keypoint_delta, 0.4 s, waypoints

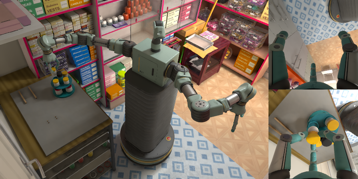R -594 1053 1272, 0 100 0, 90 0 -43, 33, tips 0 -24 145, 21 11 145, -22 13 145. L 613 1026 799, 0 100 0, -77 0 64, 142, tips 0 82 147, 71 -41 147, -71 -41 147. Base. Camera 1270, 2 70 71, 100 -3 0

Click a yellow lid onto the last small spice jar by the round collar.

R501528500512499493485500506t500528485i464481474m533479475 L500500500500500500500501500 B500500500
